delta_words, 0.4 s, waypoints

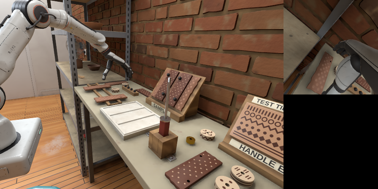R -172 277 1119, 4 100 -7, 83 0 56, 136, tips 21 -32 165, 30 165 166, 6 166 167, -18 167 162, -40 163 134. Base. Camera 324, 2 34 94, 100 -5 0

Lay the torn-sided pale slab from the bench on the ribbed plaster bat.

R right 1 down 15 tipaway 0t500500499i500499500m500499500r500500500l500499501 B500500500
